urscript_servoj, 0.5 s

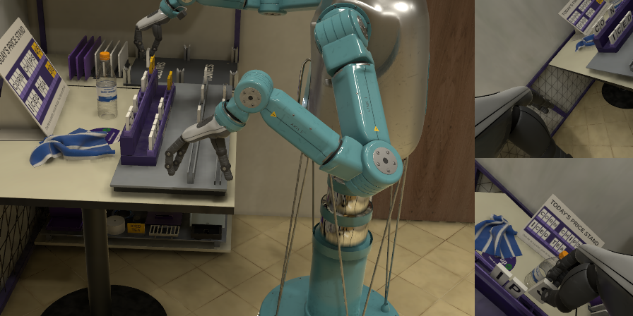R joints 76 35 -63 72 55 -61 22, 670 -230 982, 5 2 -100, 98 21 5, 4, tips 15 35 124, 24 53 125, 7 54 125. L joints -24 39 54 134 63 -87 -1, 304 464 974, 0 0 -100, -100 0 0, 96, tips 15 12 123, 21 -106 124, 4 -106 125. Torso joints 323. Base. Camera 1 1589 1599, 18 -87 -45, -97 -22 4
servoj([1.3234, 0.6037, -1.0961, 1.2484, 0.9655, -1.0588, 0.3805]) # right
rq_move(245) # right
set_thumb([0.015, 0.035, 0.124]) # right
set_index([0.024, 0.053, 0.125]) # right
set_middle([0.007, 0.054, 0.125]) # right
servoj([-0.4242, 0.6784, 0.9437, 2.3342, 1.0971, -1.5197, -0.0215]) # left
rq_move(0) # left
set_thumb([0.015, 0.012, 0.123]) # left
set_index([0.021, -0.106, 0.124]) # left
set_middle([0.004, -0.106, 0.125]) # left
set_torso([0.323])
set_base([0.000, 0.000, 0.0000])

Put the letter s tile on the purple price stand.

servoj([1.3175, 0.5970, -1.0961, 1.2185, 0.9559, -1.0385, 0.3692]) # right
rq_move(255) # right
set_thumb([0.016, 0.044, 0.121]) # right
set_index([0.023, 0.049, 0.124]) # right
set_middle([0.006, 0.049, 0.123]) # right
